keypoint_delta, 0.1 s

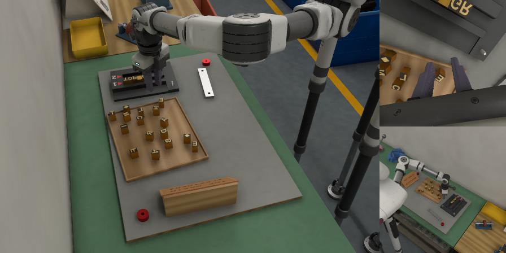R -130 697 934, -1 100 1, 62 0 79, 28. Base. Camera 772, -2 68 73, 100 3 0

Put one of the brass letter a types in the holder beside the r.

R511500455489500516516500483 B500500500
